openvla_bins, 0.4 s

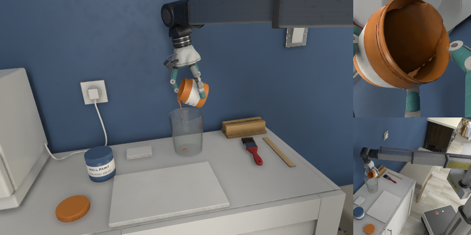R 53 -94 859, 22 89 39, -39 -29 88, 78, tips 0 -72 149, 33 22 150, -24 16 153. Camera 461, -8 -92 -38

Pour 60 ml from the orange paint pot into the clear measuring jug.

126 126 127 129 131 121 114 128 128 128 128 128 128 128 128 128
